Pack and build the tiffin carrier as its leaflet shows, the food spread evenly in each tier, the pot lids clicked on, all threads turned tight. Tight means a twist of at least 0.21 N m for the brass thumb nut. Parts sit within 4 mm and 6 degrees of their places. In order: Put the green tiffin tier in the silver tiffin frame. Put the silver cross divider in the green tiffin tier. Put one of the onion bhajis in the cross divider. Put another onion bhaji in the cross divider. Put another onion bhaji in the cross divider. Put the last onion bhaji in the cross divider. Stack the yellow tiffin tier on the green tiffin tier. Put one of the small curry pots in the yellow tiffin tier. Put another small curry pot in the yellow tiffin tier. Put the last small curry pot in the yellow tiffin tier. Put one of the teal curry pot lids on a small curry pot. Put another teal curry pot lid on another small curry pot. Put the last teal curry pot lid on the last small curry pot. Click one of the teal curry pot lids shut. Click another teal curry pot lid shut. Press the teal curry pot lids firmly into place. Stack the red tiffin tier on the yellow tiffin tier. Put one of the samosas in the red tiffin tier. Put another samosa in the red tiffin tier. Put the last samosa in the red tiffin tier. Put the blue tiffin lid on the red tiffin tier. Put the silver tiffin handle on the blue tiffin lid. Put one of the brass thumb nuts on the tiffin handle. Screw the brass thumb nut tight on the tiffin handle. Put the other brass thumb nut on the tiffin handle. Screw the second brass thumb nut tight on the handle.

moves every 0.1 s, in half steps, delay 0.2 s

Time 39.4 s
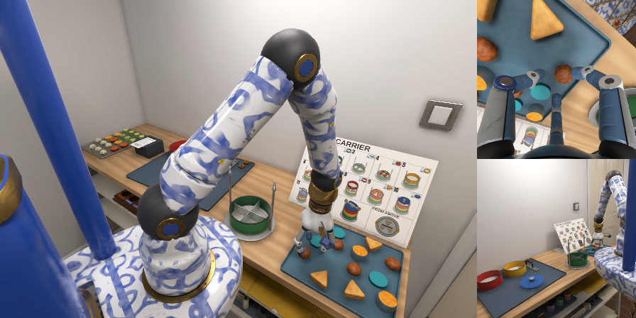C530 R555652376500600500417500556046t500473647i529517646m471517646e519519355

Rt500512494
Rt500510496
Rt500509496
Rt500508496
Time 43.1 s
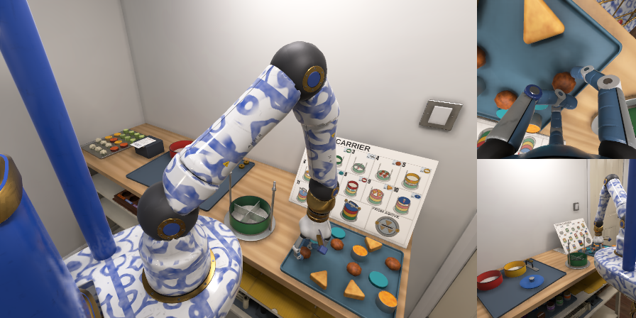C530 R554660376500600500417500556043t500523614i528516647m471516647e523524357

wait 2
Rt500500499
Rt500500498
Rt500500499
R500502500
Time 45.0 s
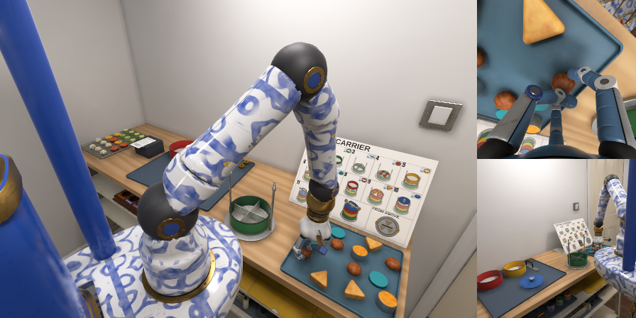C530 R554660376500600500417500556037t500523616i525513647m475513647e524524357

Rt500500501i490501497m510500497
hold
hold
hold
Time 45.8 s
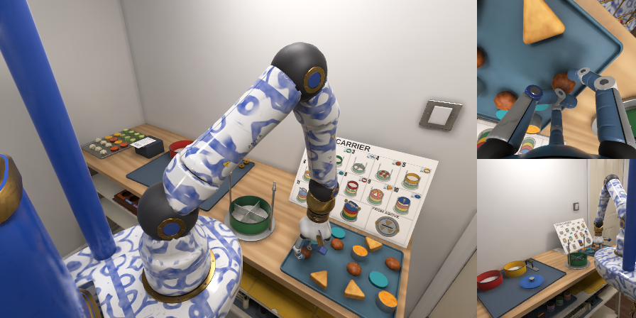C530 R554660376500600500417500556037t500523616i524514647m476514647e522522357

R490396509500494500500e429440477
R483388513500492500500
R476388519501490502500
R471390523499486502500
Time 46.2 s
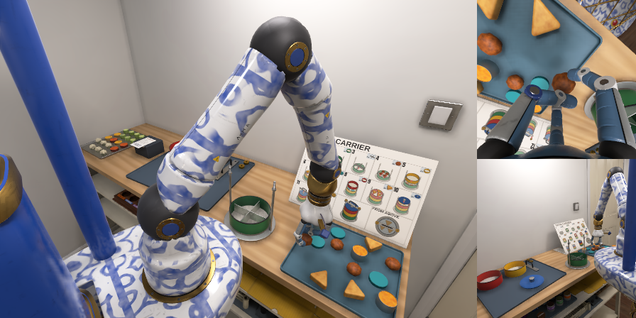C530 R553640377501600500416501554037t500523616i524514647m476514647e508510351

R466396528499482502500
R454400536501478502500
R446408543501474502500
R436424552501470502500
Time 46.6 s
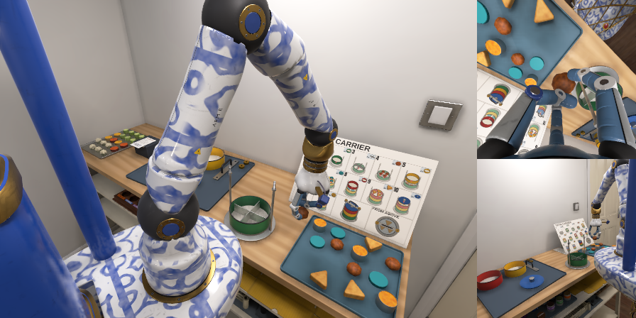C530 R546618382501600500410501544037t500523616i524514647m476515647e491502347

R425442559499466502500
R419466565499462502500
R417490565501460502500
R419514565501460502500
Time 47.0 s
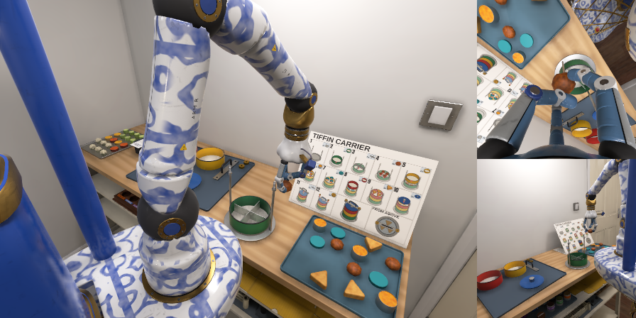C530 R532603393501600500403501524037t500523616i524514647m476515647e479499346

R421534560501464502500
R432562553501468502500
R444584545501474502500
R457600533502480501500
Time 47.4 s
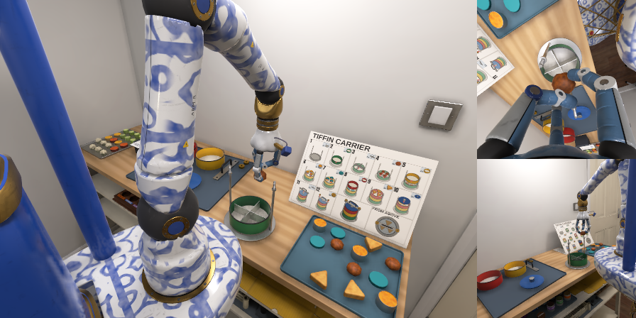C530 R515607407501600499400501497037t500523616i524514647m476515647e481500350

R467606524502484499500
R477606515502490499500
R486602510502494499500
R493584506
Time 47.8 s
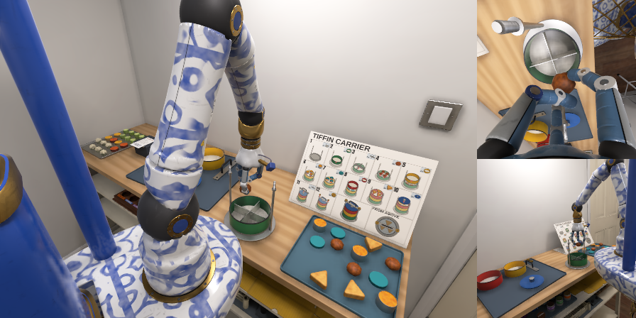C530 R507628413500600499402500482037t500523616i524514647m476515647e492506363

R499558502
R499532498
hold
hold
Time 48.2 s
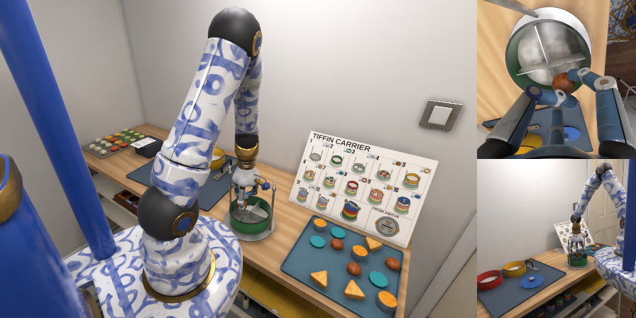C530 R506644415500600500402500481037t500523616i524514647m476515647e497512372

hold
R496518499
R491536496500498500500
R491540498
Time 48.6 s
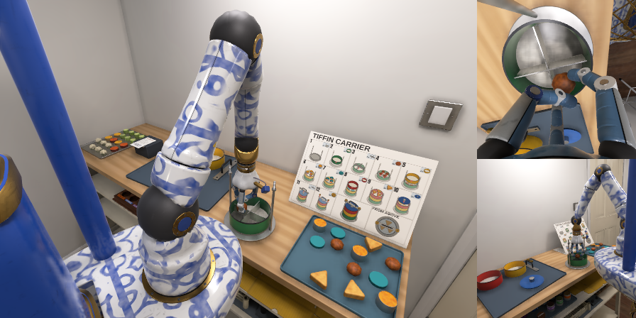C530 R506645414500600500402500481037t500523616i524514647m476515647e498513373

R496534499
R498520499
hold
hold
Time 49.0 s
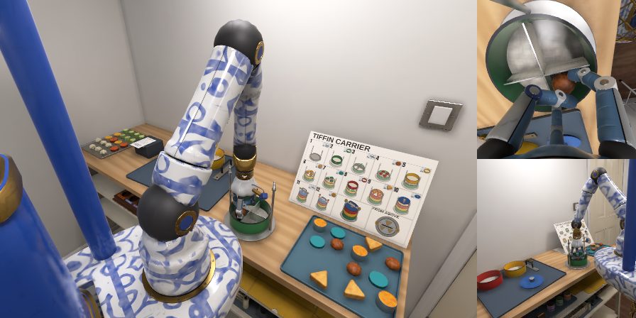C530 R504652414500600500402500480037t500523616i524514647m476515647e499516378

hold
Rt500500499i503502500m497502500
Rt500499500i504503500m496503500
Ri505503500m495503500
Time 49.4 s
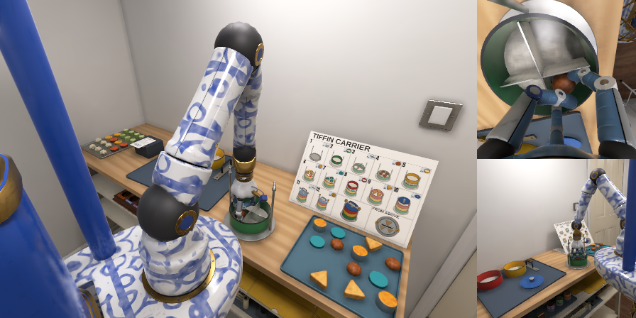C530 R504653414500600500402500480037t500523616i524514647m476515647e499517379

Rt500500501
Ri502500500m499500500
Rt500501499i500497500m502497500
Rt500500498i498495500m504496500
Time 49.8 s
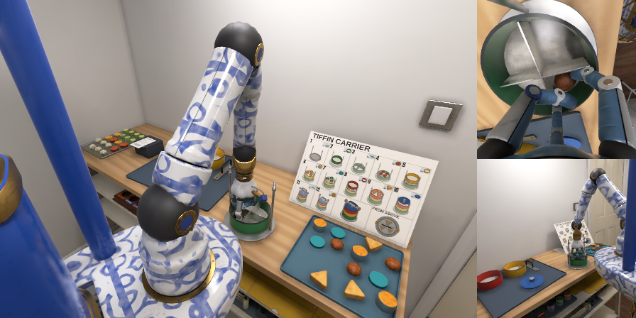C530 R504653414500600500402500480043t500523616i527517647m472518647e499517379

Rt500500499i497494501m503495501
Rm503498500
Rt500500502i497497501m500501500
Ri498500499
Rt500500501i499503499
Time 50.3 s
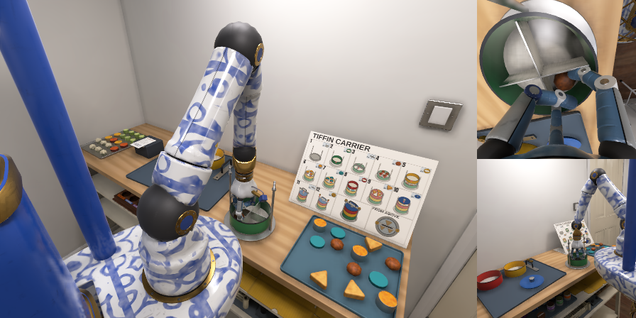C530 R504653414500600500402500480037t500523615i525513648m475514648e499517379

R502496499t500500499i502505499m499501500
R507472502t500500498i502503499
R511442503t500500499i502501500m498501500
R513414501500502500500i502499500m498500499
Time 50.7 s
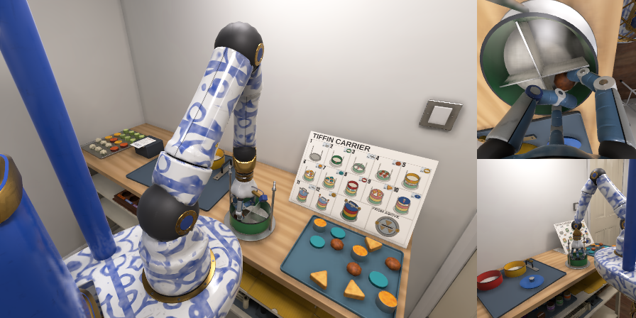C530 R504653414500600500402500480038t500523616i523515647m475515647e499516379

R512396499t500500501
R515390496499502502500
R521390494499504502500
R532392489501506502500t500500499
